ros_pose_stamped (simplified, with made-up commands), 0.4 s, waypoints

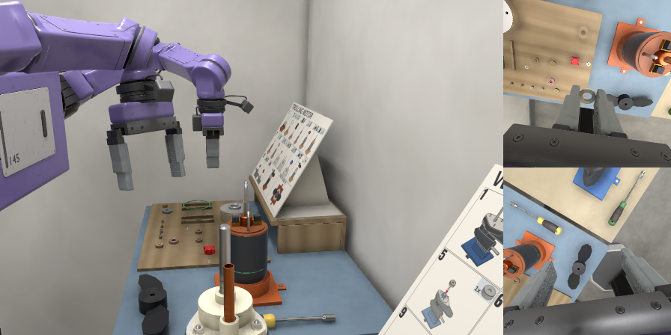R 413 -146 335, 13 -12 -98, -63 -77 0, 94. L 471 189 275, -1 1 -100, 18 -98 -1, 23. Base. Camera 598 -827 535, -3 97 -26, 100 3 0
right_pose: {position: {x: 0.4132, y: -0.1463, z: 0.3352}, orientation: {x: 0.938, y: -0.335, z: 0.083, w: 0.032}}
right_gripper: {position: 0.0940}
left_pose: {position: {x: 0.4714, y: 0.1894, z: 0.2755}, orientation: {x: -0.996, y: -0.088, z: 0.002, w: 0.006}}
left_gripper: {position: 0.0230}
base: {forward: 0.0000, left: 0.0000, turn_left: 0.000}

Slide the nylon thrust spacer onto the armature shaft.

right_pose: {position: {x: 0.4132, y: -0.1464, z: 0.3352}, orientation: {x: 0.938, y: -0.335, z: 0.082, w: 0.031}}
left_pose: {position: {x: 0.5274, y: 0.0920, z: 0.3035}, orientation: {x: -0.996, y: -0.087, z: 0.000, w: 0.001}}
left_gripper: {position: 0.0156}
